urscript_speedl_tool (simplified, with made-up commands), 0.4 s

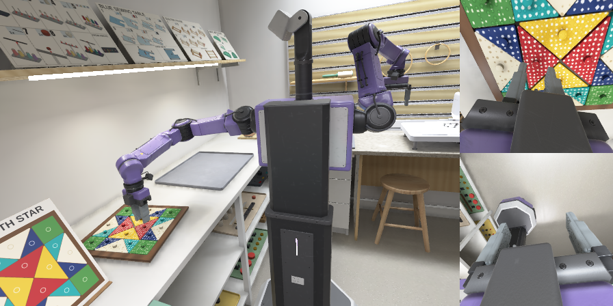R 748 241 1210, 0 100 0, 92 0 -40, 94. L -389 502 835, 0 100 0, -87 0 50, 32. Base. Camera 564, -3 32 95, 99 11 0

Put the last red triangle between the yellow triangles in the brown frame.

right: speedl(in_tool([0.000, 0.000, 0.000, 0.00, 0.00, 0.00]), a=5)
right: rq_move(0)
left: speedl(in_tool([-0.028, 0.041, -0.179, 0.00, 0.00, 0.00]), a=5)
left: rq_move(167)
set_base([0.000, 0.000, 0.000])
